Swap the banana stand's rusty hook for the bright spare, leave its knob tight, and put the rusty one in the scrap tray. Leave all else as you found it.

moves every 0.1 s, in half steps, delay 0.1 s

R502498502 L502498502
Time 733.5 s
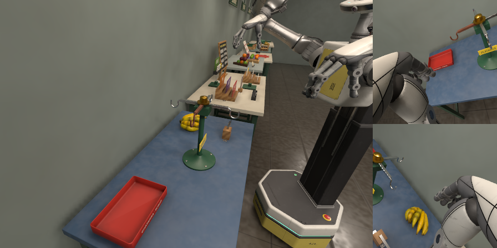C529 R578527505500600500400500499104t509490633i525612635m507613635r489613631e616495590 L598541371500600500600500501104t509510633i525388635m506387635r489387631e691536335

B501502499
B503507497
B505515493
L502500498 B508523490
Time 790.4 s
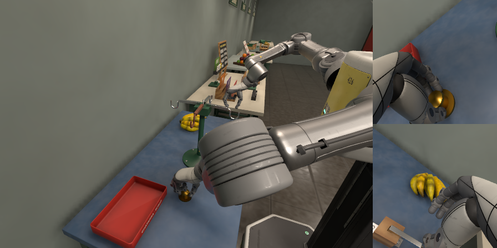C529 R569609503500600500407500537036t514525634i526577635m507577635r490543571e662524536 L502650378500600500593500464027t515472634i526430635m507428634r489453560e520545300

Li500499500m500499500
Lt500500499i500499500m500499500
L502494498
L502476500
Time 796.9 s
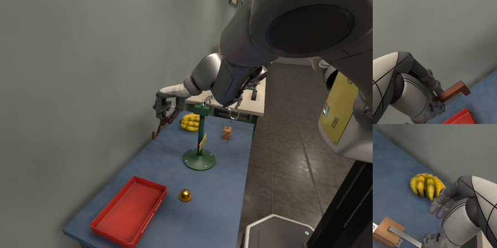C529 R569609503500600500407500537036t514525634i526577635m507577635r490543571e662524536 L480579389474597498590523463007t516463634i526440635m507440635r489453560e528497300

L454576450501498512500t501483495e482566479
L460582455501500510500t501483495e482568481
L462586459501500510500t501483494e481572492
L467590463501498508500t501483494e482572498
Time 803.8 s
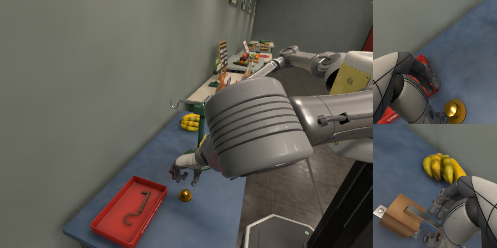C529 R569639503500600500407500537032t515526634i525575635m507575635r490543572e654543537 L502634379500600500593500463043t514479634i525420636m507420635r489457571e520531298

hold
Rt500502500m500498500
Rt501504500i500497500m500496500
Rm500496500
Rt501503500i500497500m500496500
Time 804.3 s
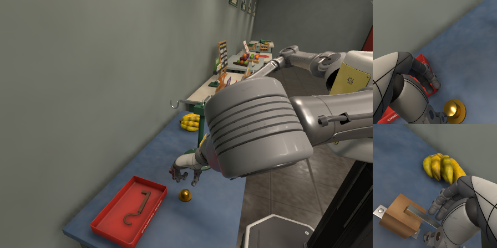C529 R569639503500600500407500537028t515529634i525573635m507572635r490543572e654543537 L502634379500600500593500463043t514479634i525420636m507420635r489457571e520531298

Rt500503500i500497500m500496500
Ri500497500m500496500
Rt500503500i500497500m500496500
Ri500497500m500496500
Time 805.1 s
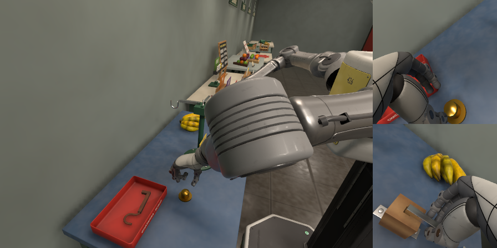C529 R569639503500600500407500537013t516535634i525566635m507563635r490543572e654543537 L502634379500600500593500463043t514479634i525420636m507420635r489457571e520531298

Rt500499500i500496500m501500500
hold
Rt500499500i500496500m500501499
Ri500496500
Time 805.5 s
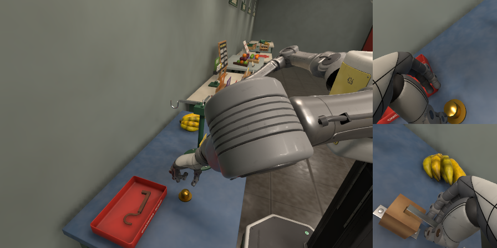C529 R569639503500600500407500537012t516535634i525562635m507562635r490543572e654543537 L502634379500600500593500463043t514479634i525420636m507420635r489457571e520531298

Rt500501500i500501500m499499500
Rt501508498i499498499m500496499r500500498
Rt501514496i499495498m500493498r500500497
Rt501517495i499492497m499492496r500500497
R500492500t501515495r500500497
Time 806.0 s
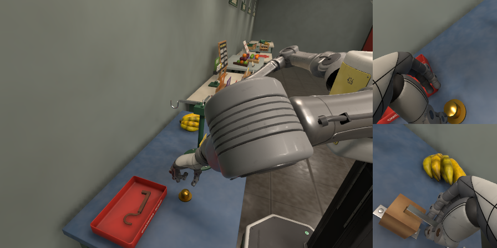C529 R569639503500600500407500537008t516537634i525561635m507561635r490543569e654543537 L502634379500600500593500463043t514479634i525420636m507420635r489457571e520531298

R500478500t501516495i499492497m499492496r500500497
R502462498t501515495r500500497
R502454498t501515495r500500497
R502452498500506500500t501516495r500500497
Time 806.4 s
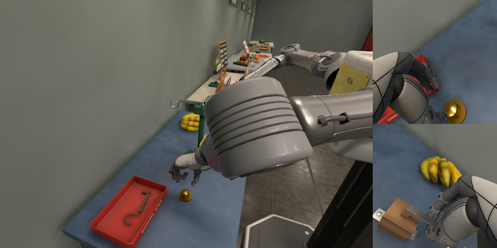C529 R569634503500600500407500537007t516537634i526560635m506560635r490543566e655540537 L502634379500600500593500463043t514479634i525420636m507420635r489457571e520531298

R500450496500516500500t501516495r500501497
R497444492500524500500t501516495
R497438492500532500500t501516495r499501498
R495430492500536500500t501516495r499501498
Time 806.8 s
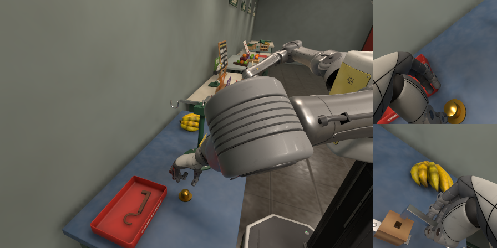C529 R568621502500600500415500552007t516537634i526560635m506560635r489544562e655534537 L502634379500600500593500463043t514479634i525420636m507420635r489457571e520531298

R497428492500538500500t501515495
R497428492500538498500t501515495r500502499
R497428490500538498500t501516495
R495428490502540500500t501516495
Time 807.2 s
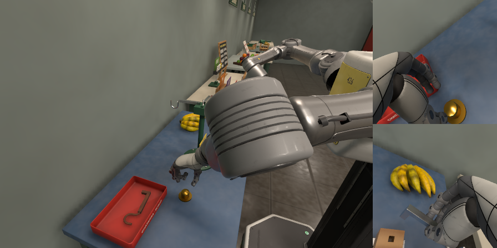C529 R568605501500600499433500574007t516537634i526560635m506560635r489546560e649531537 L502634379500600500593500463043t514479634i525420636m507420635r489457571e520531298

R495430492502540500500t501516495e451484496
R495428492500538498500t501516495
R497428492500538498500t501516495
R495428490500538500500t501516495
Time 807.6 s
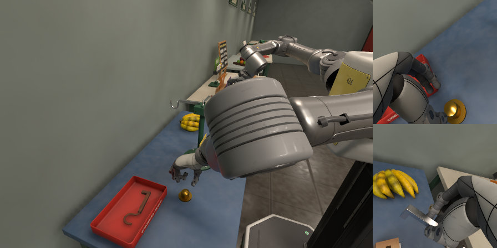C529 R567590499500600500458500591007t516537634i526560635m506560635r489547560e640527536 L502634379500600500593500463043t514479634i525420636m507420635r489457571e520531298

R495430490500538500500t501516495e449474488
R495432490500538498500t501516495e448458484
R493434487502538498500t500516495e444452481
R491436485502540498500t500516495e444450477
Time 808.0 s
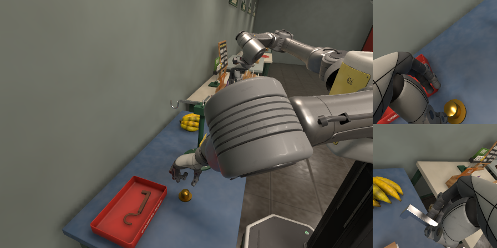C529 R566576497500600500485500599007t516537634i526560635m506560635r489547560e630519533 L502634379500600500593500463043t514479634i525420636m507420635r489457571e520531298

R488442481500540500500t500516495e445442471
R486446477500538500500t500516495e449432464
R483452471500538500500t500516495e448428458
R481458467500538498500t500516494e446434454
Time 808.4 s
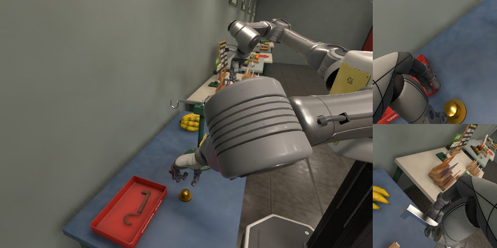C529 R562565493499600500515500599007t516537634i526560635m506560635r489547560e620505525 L502634379500600500593500463043t514479634i525420636m507420635r489457571e520531298

R477462464500538498500t500516494e444442453
R475468460500538500500t500516495e444452451
R472476454500538500500t500515495e441462449
R470482450500538500500t500515495e439468445
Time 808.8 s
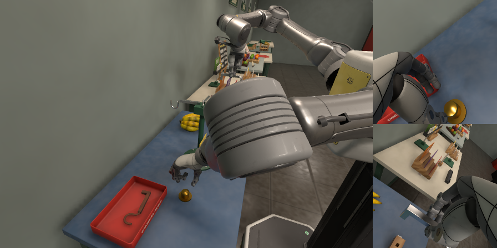C529 R557558485500600500539500592007t516537634i526560635m506560635r489547560e611496518 L502634378500600500593500463043t514479634i525420636m507420635r489457571e520531298

R465488445500538500500t500516495e439468439
R463492441500536500500t500516495e440468433
R463496439500536500500t500516495e442470429
R462498437500538502500t500516495e446472426
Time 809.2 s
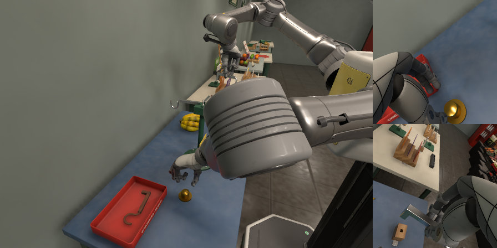C529 R548556471501600501567499574007t516537634i526560635m506560635r489547560e595486500 L502634378500600500593500463043t514479634i525420636m507420635r489457571e520531298

R460498437498538502500t500516495e449476424
R461498439498538500500t500516495e453480424
R461498439498538500500t500516495e453488424
R461498439498536502500t500516495e454504434
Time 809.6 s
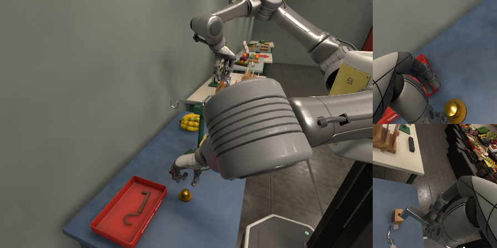C529 R540556459501600501584499555007t516537634i526560635m506560635r489547560e588482488 L502634378500600500593500463043t514479634i525420636m507420635r489457571e520531298

R463498439500536502500t500516494e455520446
R463498439500538502500t500516494e454530454
R463498439498538502500t500516495e456534456
R463500439498536500500t500516495e458538455
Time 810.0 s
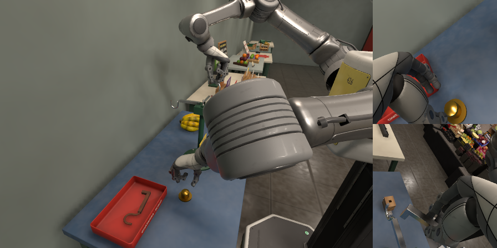C529 R529556444500600501597499525007t516537634i526560635m506560635r489547560e576486472 L502634378500600500593500463043t514479634i525420636m507420635r489457571e520531298

R463500439498536500500t500516495e460540455
R461500439498538502500t500516495e462540457
R463500439498538502500t500516495e466542457
R465502443498538502500t500516495e466546459
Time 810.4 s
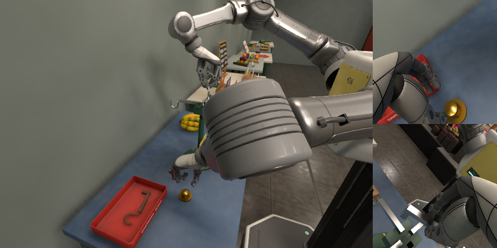C529 R520556430501600501600499496007t516537634i526560635m506560635r489547560e569493462 L502634378500600500593500463043t514479634i525420636m507420635r489457571e520531298

R467512449498536502500t500516495e471546464
R474524458498532502500t500516494
R488540477498526500500t500516494
R497548492498520500500t500516495
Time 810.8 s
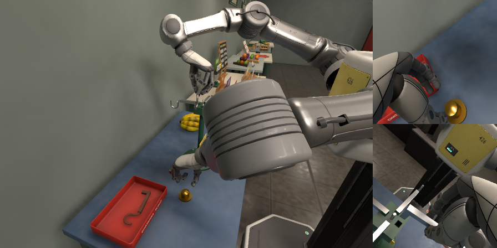C529 R513562420501600501596500472007t516537634i526560635m506560635r489547560e564501457 L502634378500600500593500463043t514479634i525420636m507420635r489457571e520531298

R504546502498516502500t500516495
R506534503498510502500t500516495
R506516501t500516495m500492497
Rt500516495
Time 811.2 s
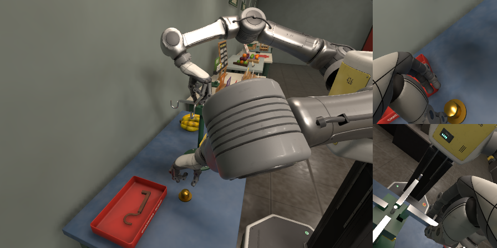C529 R513569420500600500593500464007t516537634i526560635m507560635r489547560e563504460 L502634378500600500593500463043t514479634i525420636m507420635r489457571e520531298

Rt500516494
Rt500516494
Rt500516494
R502498504500502500500t500515495m499492496
